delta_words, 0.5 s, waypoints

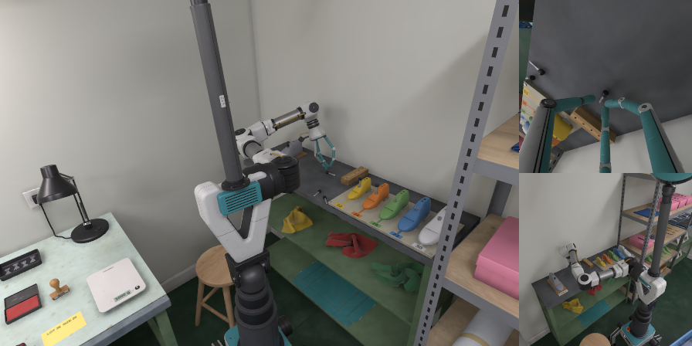R 274 784 1411, 30 89 -35, 64 9 76, 14, tips 0 -29 199, 5 2 199, -5 3 198. Base. Camera 813, -4 49 87, 100 9 0

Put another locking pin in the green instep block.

R left 1 down 27 near 1 tipaway 0 close 3t500500500i498499499m502499500 B501499500
